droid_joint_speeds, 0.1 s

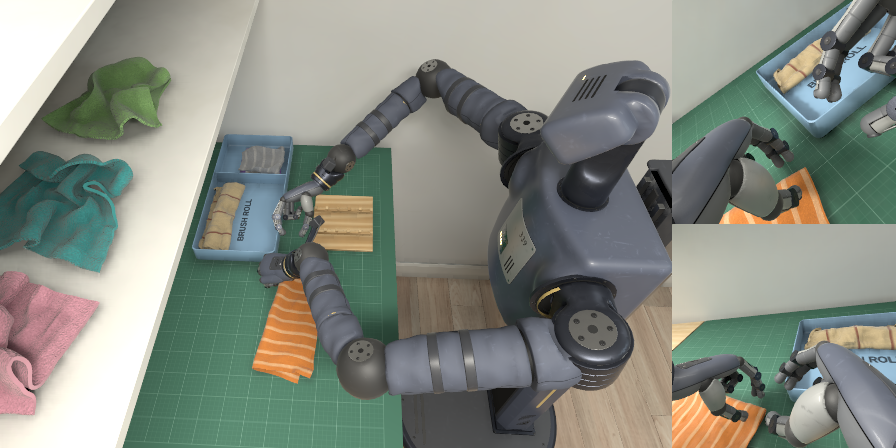R joints 75 63 -102 101 77 -8 64, 572 -191 892, 6 76 -64, 100 -8 0, 33, tips 15 23 124, 24 71 125, 7 71 125, -10 40 66, -21 39 59. L joints 78 7 -104 75 47 -48 81, 595 -104 820, -5 -20 -98, -98 21 1, 29, tips 15 -25 124, 24 -69 126, 6 -69 126, -10 -40 66, -21 -39 59. Torso joints 679. Base. Camera 425 547 1840, 3 -63 -78, -100 -5 0

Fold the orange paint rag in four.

[0.01, 0.00, -0.01, 0.00, 0.03, 0.01, -0.02, 0.66, 0.000, 0.000, 0.000, 0.000, 0.000, 0.000, 0.000, 0.000, 0.000, 0.000, 0.000, 0.000, 0.000, 0.000, 0.000, -0.06, -0.03, -0.01, -0.10, -0.03, 0.06, -0.03, 0.69, 0.000, 0.000, 0.000, 0.000, 0.000, 0.000, 0.000, 0.000, 0.000, 0.000, 0.000, 0.000, 0.000, 0.000, 0.000, 0.000, 0.000, 0.000, 0.00]
